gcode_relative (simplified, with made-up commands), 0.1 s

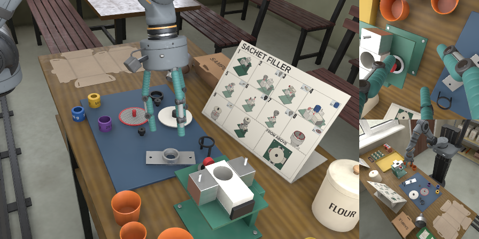R 533 -172 237, -3 -34 -94, -82 54 -17, 76. Base. Camera 206 -679 710, 45 66 -60, 85 -52 7

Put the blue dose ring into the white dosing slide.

G91 G1 X-5.4 Y21.7 Z-6.2 A0.9 B-0.1 C-0.3 S76.4
